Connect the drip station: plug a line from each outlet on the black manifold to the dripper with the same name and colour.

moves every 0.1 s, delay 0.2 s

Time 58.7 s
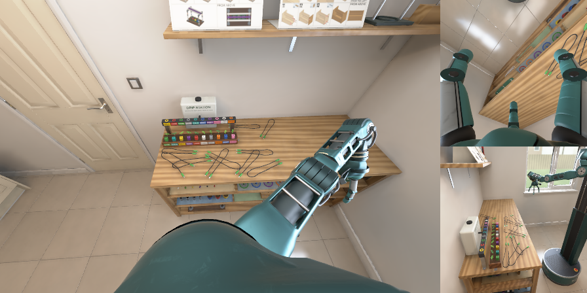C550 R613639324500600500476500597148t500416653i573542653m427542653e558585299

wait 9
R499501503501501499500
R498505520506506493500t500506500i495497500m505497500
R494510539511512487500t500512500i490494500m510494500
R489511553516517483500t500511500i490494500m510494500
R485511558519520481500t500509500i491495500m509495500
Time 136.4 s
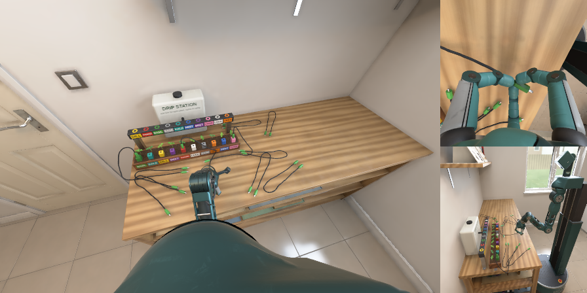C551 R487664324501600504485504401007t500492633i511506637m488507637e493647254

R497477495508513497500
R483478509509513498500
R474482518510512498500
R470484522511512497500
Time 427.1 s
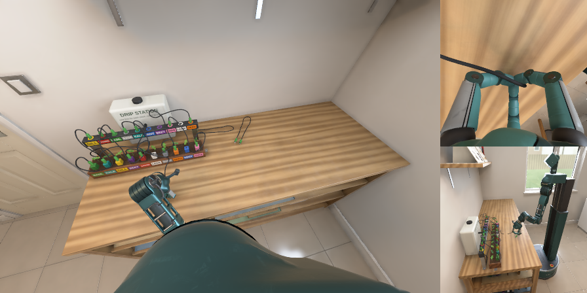C550 R434668319500600500517500402000t500493636i507504637m493504637e478644263

Rt500487500i512507499m491505500
Rt500481500i518510499m487508500
Rt500483500i522513498m485509500
Rt500487505i525514506m484509508
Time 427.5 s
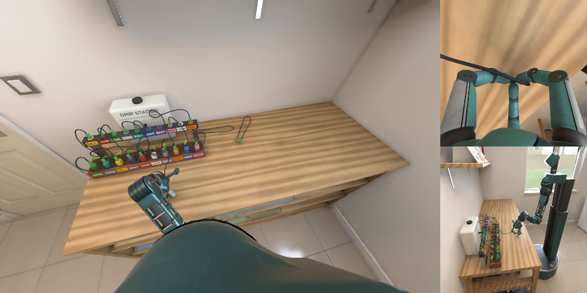C550 R434667319500600500517500402016t500482636i514508636m487507636e477644263

Rt500487514i515509514m485509514
Ri506503515m489506513
Rt500495508i498499509
Ri496497504
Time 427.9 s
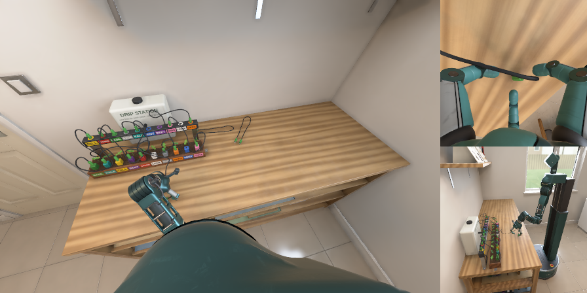C550 R434667319500600500517500402065t500462643i541523642m468518644e477644263

hold
hold
R500499500
R500494500
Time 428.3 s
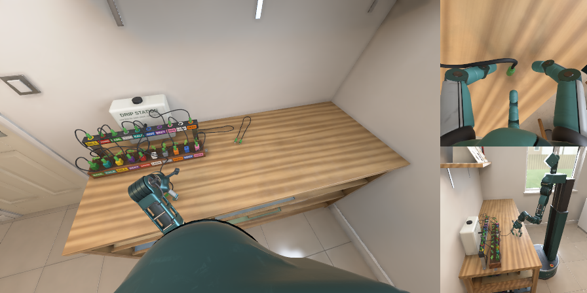C550 R434667319500600500517500402071t500457651i539522651m462522651e477644263

R500490500
R500492500
hold
hold
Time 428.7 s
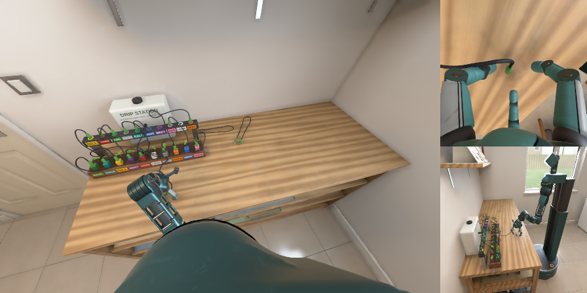C550 R434665319500600500517500402070t500457651i538522651m463522651e476644264

hold
R495495499
R490489498i499499500m501500500
R489484497t500504499i494497499m505497499
